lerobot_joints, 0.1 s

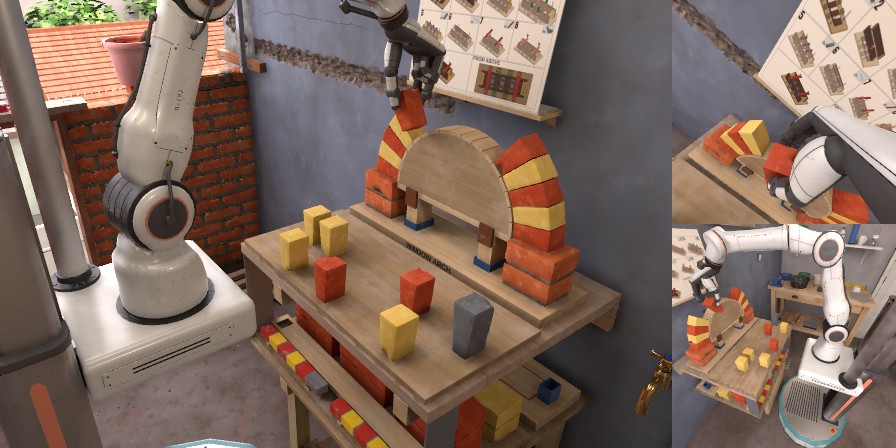R joints -8 15 82 -20 57 -10, 719 103 381, -4 -4 -100, 100 7 -5, 50, tips 22 30 177, 33 101 178, 9 101 178, -14 61 79, -31 60 72. Torso joints 538. Base. Camera -155 -823 709, 52 72 -46, 81 -58 -1
{"j1.pos": -8.2, "j2.pos": 15.4, "j3.pos": 81.6, "j4.pos": -20.1, "j5.pos": 57.0, "j6.pos": -9.8, "grip.pos": 37, "thumb_x.pos": 21.6, "thumb_y.pos": 30.0, "thumb_z.pos": 176.6, "index_x.pos": 33.1, "index_y.pos": 101.4, "index_z.pos": 178.1, "middle_x.pos": 8.8, "middle_y.pos": 101.1, "middle_z.pos": 178.2, "ring_x.pos": -14.2, "ring_y.pos": 61.1, "ring_z.pos": 79.3, "little_x.pos": -31.1, "little_y.pos": 59.6, "little_z.pos": 72.0, "t1.pos": 538.3, "forward.pos": 0.0, "left.pos": 0.0, "turn_left.pos": 0.0}

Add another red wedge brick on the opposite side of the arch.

{"j1.pos": -13.1, "j2.pos": 21.9, "j3.pos": 73.9, "j4.pos": -31.6, "j5.pos": 58.9, "j6.pos": -1.1, "grip.pos": 25, "thumb_x.pos": 24.0, "thumb_y.pos": 59.7, "thumb_z.pos": 169.1, "index_x.pos": 32.1, "index_y.pos": 86.4, "index_z.pos": 174.1, "middle_x.pos": 8.4, "middle_y.pos": 85.7, "middle_z.pos": 173.4, "ring_x.pos": -14.4, "ring_y.pos": 61.5, "ring_z.pos": 78.9, "little_x.pos": -30.4, "little_y.pos": 59.3, "little_z.pos": 72.6, "t1.pos": 538.4, "forward.pos": -0.1, "left.pos": -0.1, "turn_left.pos": 0.0}
